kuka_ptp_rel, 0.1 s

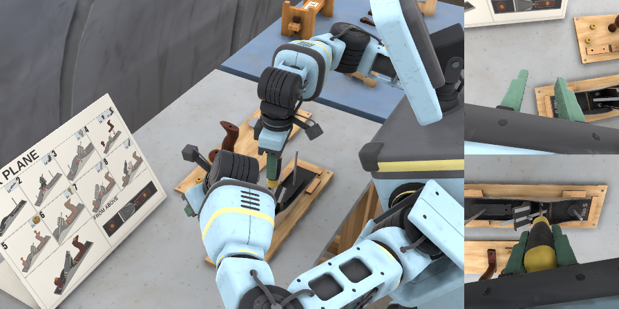R joints 128 -6 -81 86 -80 98 -100, 395 118 193, 1 1 -100, -24 97 1, 29. L joints 148 75 -109 131 -98 65 39, 473 290 181, 53 -20 -82, -34 -94 1, 38. Torso joints 408. Base. Camera -51 990 1025, 42 -65 -63, -84 -54 0

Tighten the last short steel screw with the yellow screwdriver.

R: PTP_REL {A1 0.50, A2 0.08, A3 -0.51, A4 0.11, A5 0.57, A6 -0.41, A7 11.41}
R: GRIP(0.0)
